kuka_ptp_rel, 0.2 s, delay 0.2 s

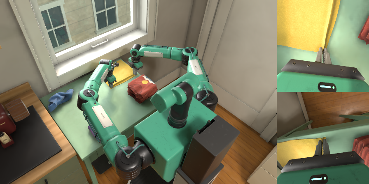R joints 88 41 -97 73 94 -80 -59, 710 -306 776, 0 6 -100, -100 -1 0, 5. L joints 92 -4 -107 48 -74 75 -40, 715 -86 776, -1 -9 -100, -100 1 1, 5. Torso joints 489. Base. Camera -248 470 1912, 51 -44 -74, -64 -77 1

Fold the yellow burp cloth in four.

R: PTP_REL {A1 -0.01, A2 -0.08, A3 0.03, A4 -0.18, A5 0.01, A6 -0.02, A7 -0.10}
R: GRIP(6.0)
L: PTP_REL {A1 -0.02, A2 -0.07, A3 0.01, A4 -0.15, A5 0.03, A6 0.07, A7 -0.07}
L: GRIP(5.6)
